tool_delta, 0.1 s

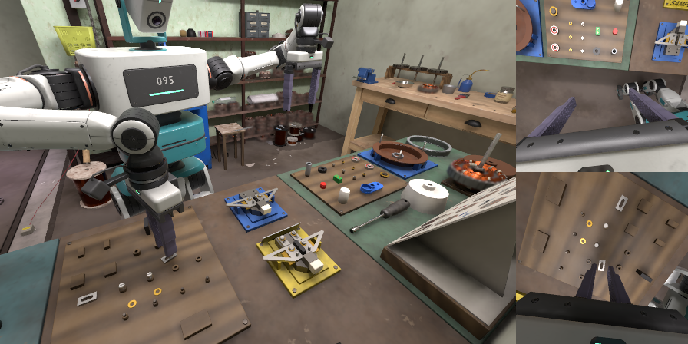R -188 402 355, 0 100 0, -73 0 68, 26. L 154 226 842, 0 100 0, -74 0 -68, 128. Base. Camera 444, 1 52 85, 100 -2 0

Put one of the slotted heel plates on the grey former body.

R500500518500500500500 L500500500 B500500500
